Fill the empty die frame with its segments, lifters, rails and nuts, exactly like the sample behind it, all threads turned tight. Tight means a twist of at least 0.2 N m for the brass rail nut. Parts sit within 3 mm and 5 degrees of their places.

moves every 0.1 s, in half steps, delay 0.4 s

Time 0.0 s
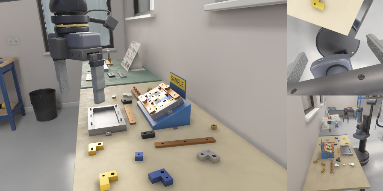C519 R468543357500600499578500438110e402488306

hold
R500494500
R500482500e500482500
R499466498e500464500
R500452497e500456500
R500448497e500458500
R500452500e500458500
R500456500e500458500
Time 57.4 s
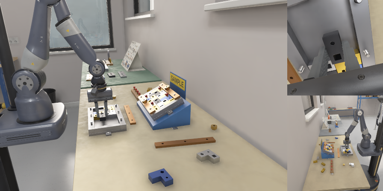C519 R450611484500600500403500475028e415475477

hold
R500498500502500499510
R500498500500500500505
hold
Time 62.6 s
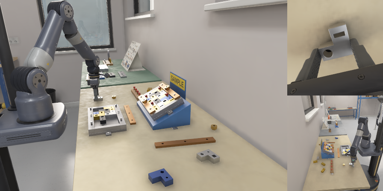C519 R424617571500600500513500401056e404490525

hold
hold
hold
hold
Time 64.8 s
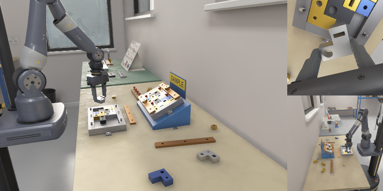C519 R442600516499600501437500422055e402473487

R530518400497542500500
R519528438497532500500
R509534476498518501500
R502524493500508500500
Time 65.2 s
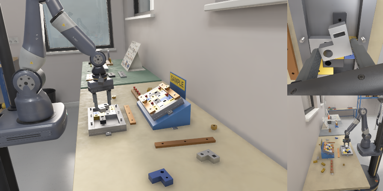C519 R451601487500600501412500452055e405472476

hold
hold
hold
hold
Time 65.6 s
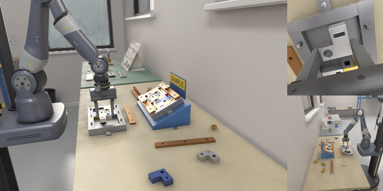C519 R456606473500600500403500474055e413475472

hold
R500498500
R501500502
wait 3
R497500500
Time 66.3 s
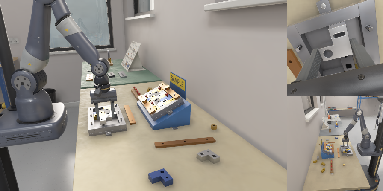C519 R456607473500600501403500475055e414475472

R497502502498500501500
R498506501
R500510500
R499518498
R499526498
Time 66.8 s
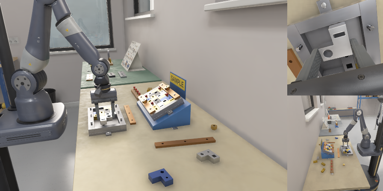C519 R456608473500600501403500475055e415475472

R500520500
R500508500
hold
R499500498
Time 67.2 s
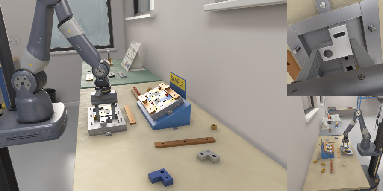C519 R456611474500600500403499475055e418477472

hold
hold
R499502498500500500510
R499502498500500500505
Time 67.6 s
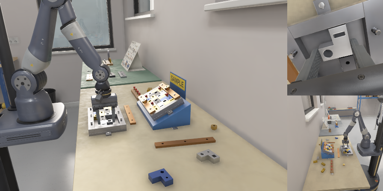C519 R456614474500600500403500475055e421478472

hold
hold
hold
hold
R500472500500498500525
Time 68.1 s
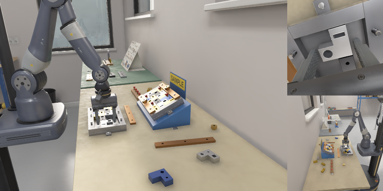C519 R456614473500600500403500475065e421478472

R502446493
R520432463500498500500
R542434429500496500500
R555454407500496500500
R563474393500494500500
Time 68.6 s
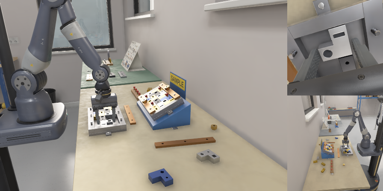C519 R456612473500600500403500474065e419477472

R567488385498494501500
R567496385498494501500
R568498387497494500500
R569500386499494498500
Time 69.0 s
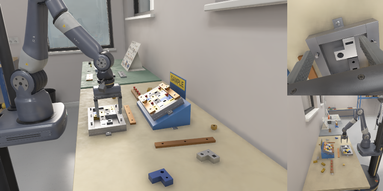C519 R464599461500600500404500472085e412474467

R568502384499494498500
R566502388499494498500
R566502388497494500500
R566506388498494501500
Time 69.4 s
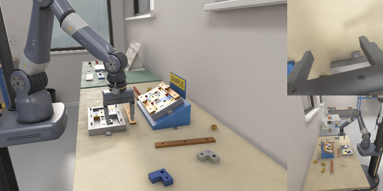C519 R479597437500600500405500468085e421480456

R567514390500494500500
R562524396499494498500
R551538415499494498500
R538546437499496498500
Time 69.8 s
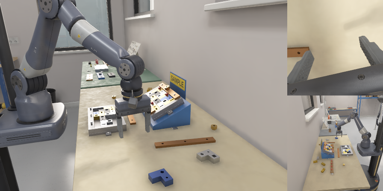C519 R494597412500600500407500464085e432490444

R521546464499496498500
R509538486
R502520499
R498506501
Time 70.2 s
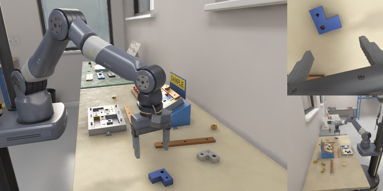C519 R507603390499600501409500459085e443508431

hold
hold
hold
hold
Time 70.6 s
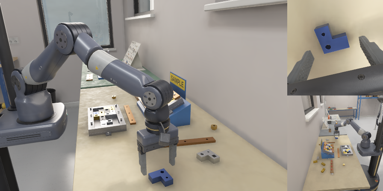C519 R510611385500600501409500458085e446516427

R497496502
hold
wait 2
R501518502500498500486
R501534502500498500480
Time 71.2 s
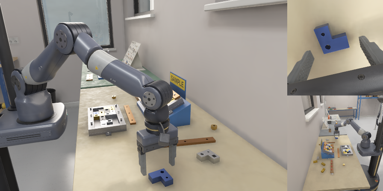C519 R510611385500600500409500458085e446515427

R501532502
R500518500
R498508501
hold
R498498501
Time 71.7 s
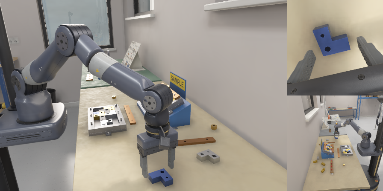C519 R510614385500600500410500457074e447518426

R498498501500500500460
R498498501500500500460
R498498501499500498460
R498498501499500498460
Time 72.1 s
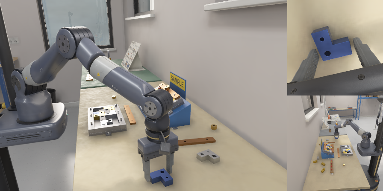C519 R510617385500600500410500457065e448519426

R498498501500500500490
R498498501500500500490
R498498501500500500490
hold
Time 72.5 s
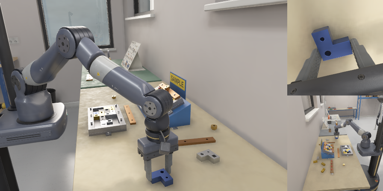C519 R511617385500600500410500457056e448519426

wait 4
R497472502
R492446513500502500500
R478428544499504498500
R460430580499506498500
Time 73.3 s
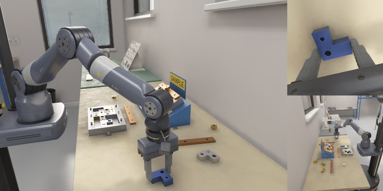C519 R511617385500600500410500457055e448519426

R446442605500506500500
R439464615501506502500
R439482618501506502500
R438490621500506500500
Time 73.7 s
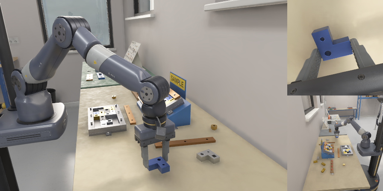C519 R507607392500600500409500459055e445511429

R437494622500506500500
R438496621501506502500
R438498621503506500500
R438498621502506499500
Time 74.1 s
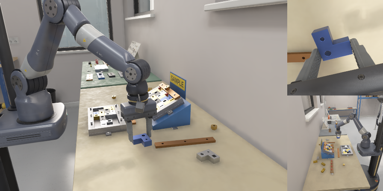C519 R495600416500600500407500463055e435492443

R440498620500506500500
R438498621501506502500
R440498620501506502500
R442500613503506500500
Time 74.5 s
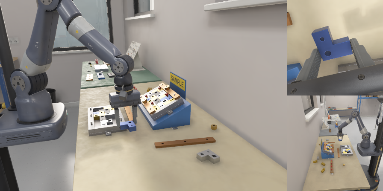C519 R481600442500600500406500467055e425482457

R450508600503506500500
R458518581
R478528547500504500500
R493532518
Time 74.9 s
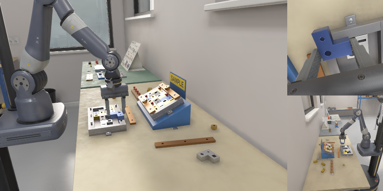C519 R468600468500600499404500471055e416476469

R500520503
R500506500
hold
hold
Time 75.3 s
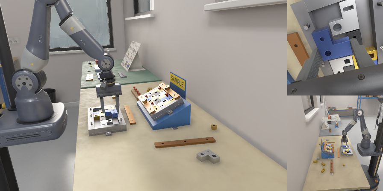C519 R460605482500600499403500475055e414475476

hold
R500498497
R502498496
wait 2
R499498498
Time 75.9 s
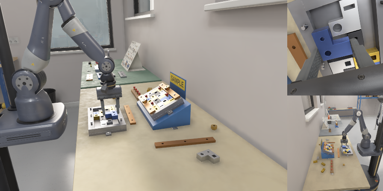C519 R460607483500600500403500475055e417476476

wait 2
R499500498
R497504500
R498508501501500502500
R500510500
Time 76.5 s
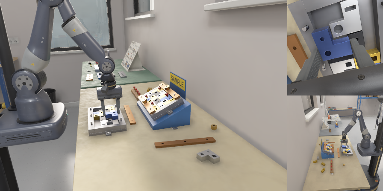C519 R461607482500600500403500475055e417476476

R500514497
R499514496
R499512496
R499506496
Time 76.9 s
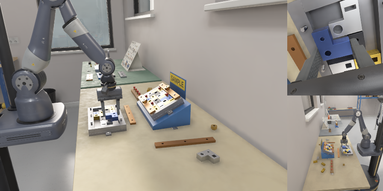C519 R461609482499600500403499475055e418477476

hold
R499500498
hold
hold
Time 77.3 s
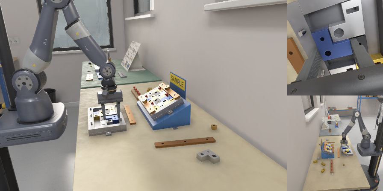C519 R461612482499600500403499475055e422479476

R500502500500500500510
R500502500500500500505
hold
hold
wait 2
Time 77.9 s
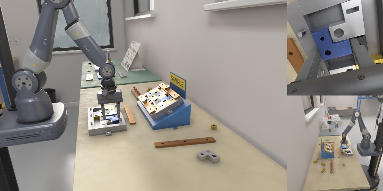C519 R461612482500600500403500475060e422479476

R500470500
R500440500
R497426500
R497432500
R499458498
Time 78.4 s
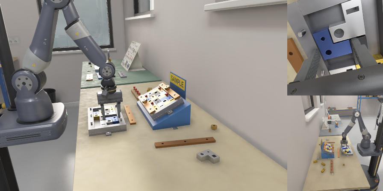C519 R461612482499600500403499475060e422479476

R499486498
hold
hold
B500496500
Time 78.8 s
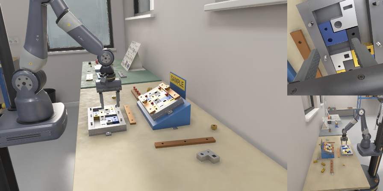C519 R461597482500600500403500475060e409473475

B498485500
B496470500
B495456501
B495448501
B495447501
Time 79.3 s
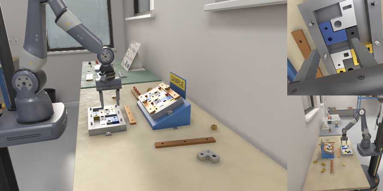C519 R461597482500600500403500475060e408473474

B495451501
B495460501
B497474500
hold
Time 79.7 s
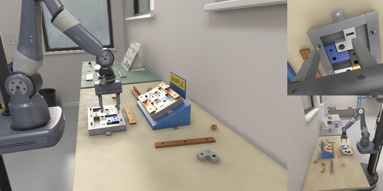C519 R463597464499600500403499475060e410473457

hold
hold
hold
R504500495500500500525
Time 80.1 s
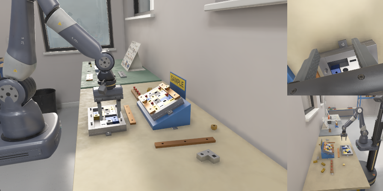C519 R466597447499600500403500474060e413473440

R526500488500498500500
R555498477500496500500
R590498460500494500500
R616500448500492500500
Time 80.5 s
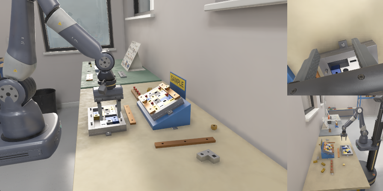C519 R466597447499600500403499474060e413473440

R627500443500492500500
R629500441499492498500
R629500441499492498500
R628500444500494497500
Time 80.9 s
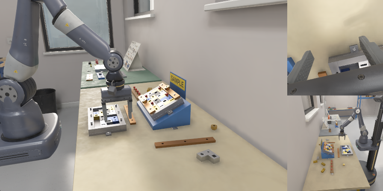C519 R477597442499600500404499472085e421476438

R631500442500494497500
R625502444499492498500
R621510447499492498500
R613518451499492498500
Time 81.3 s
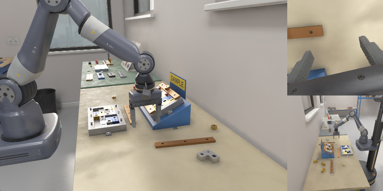C519 R505597430499600500406499466085e439486433

R598530457499494498500
R585544464500494497500
R556548475500494497500
R528544487500494497500
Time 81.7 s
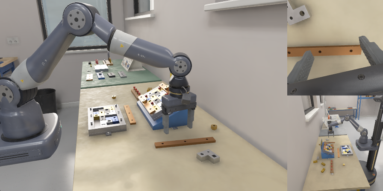C519 R533598418499600500408499461085e457505427

R510526497
R503510500499498498500
hold
hold
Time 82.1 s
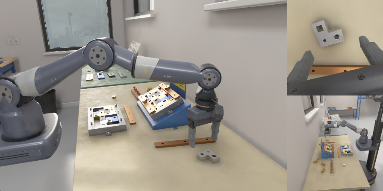C519 R551607410499600501410499457085e470530423

hold
hold
hold
R497498502
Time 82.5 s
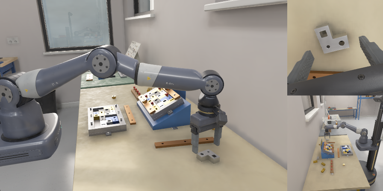C519 R553610410500600500411500455085e471534422

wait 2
R497498500
hold
R497502500500500500486
R499520498
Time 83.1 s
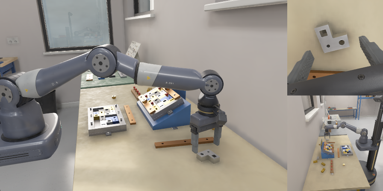C519 R553610410500600500411500455085e471533423

R502534499500502500482
R502530499
R500518500
R497506500
hold
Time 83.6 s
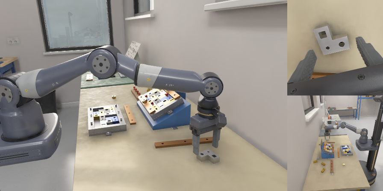C519 R553614410500600500411500455070e471534422

hold
R497498500500500500460
R498498501500500500460
R498498501500500500460
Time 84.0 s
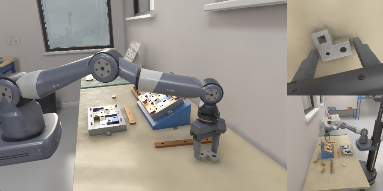C519 R553617410500600500410500456066e472537422

R498500501500500500490
R497500500500500500490
R497500500500500500490
hold
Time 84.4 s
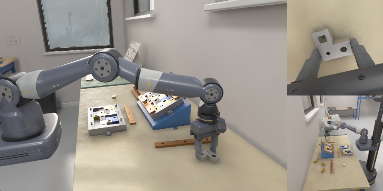C519 R553617410500600500410500456056e472537422

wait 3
R497474502500494500500
R489448508500490500500
R467430530499484498500
R439428553499478498500
R417442569500474500500
R404462579500472500500
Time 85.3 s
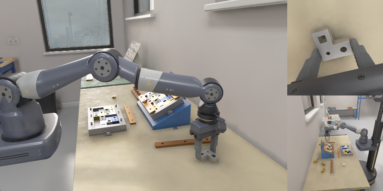C519 R553616410499600500411499454055e472536422

R399480585500470500500
R397488589501470502500
R396494588501470502500
R396496588501468502500
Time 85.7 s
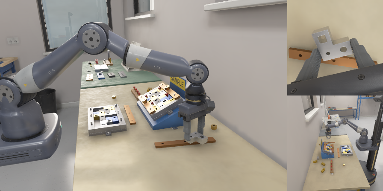C519 R541602420500600500419500441055e463513428

R399496585501466502500
R397498587500466500500
R397498587500466500500
R396498588501466502500
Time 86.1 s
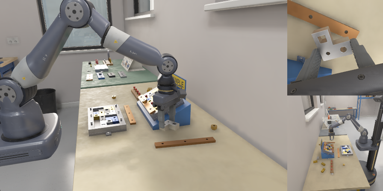C519 R519600439501600500435500424055e448494437

R397496587501466502500
R397496587500466500500
R399498588500468500500
R397498589501468502500
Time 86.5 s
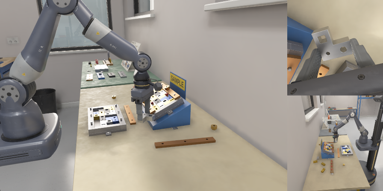C519 R497600458501600500457500410055e435484446

R399496588501468502500
R399496585501468502500
R397498587501470502500
R399500588501472502500
